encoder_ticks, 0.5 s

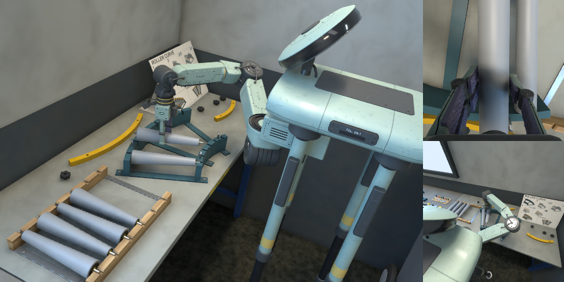R joints 64 110 -76 120 -64 94 42, 607 0 905, -5 -1 -100, -28 96 1, 43. Torso joints 578. Base. Camera 33 1082 1668, 28 -80 -53, -90 -41 14
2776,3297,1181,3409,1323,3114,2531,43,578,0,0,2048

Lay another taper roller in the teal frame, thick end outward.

2783,3285,1148,3430,1293,3087,2558,32,578,0,0,2048
